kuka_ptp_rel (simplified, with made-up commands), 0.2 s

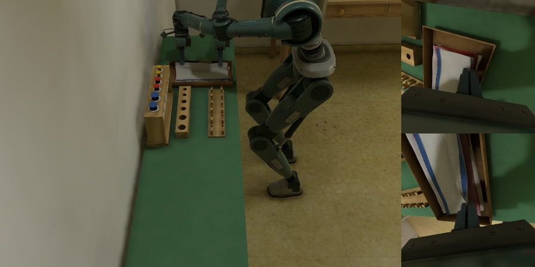R joints 69 36 -95 118 -111 62 -96, 341 -27 48, 0 35 -94, -1 -94 -35, 3. L joints 74 -20 -93 31 67 -94 52, 525 -39 49, 2 35 -94, -1 -94 -35, 2. Torso joints 349. Base. Camera 349 1644 1195, 5 -72 -69, -100 -2 -4

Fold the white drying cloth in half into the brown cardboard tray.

R: PTP_REL {A1 0.02, A2 0.08, A3 0.01, A4 0.05, A5 0.03, A6 -0.01, A7 -0.03}
R: GRIP(0.6)
L: GRIP(2.4)
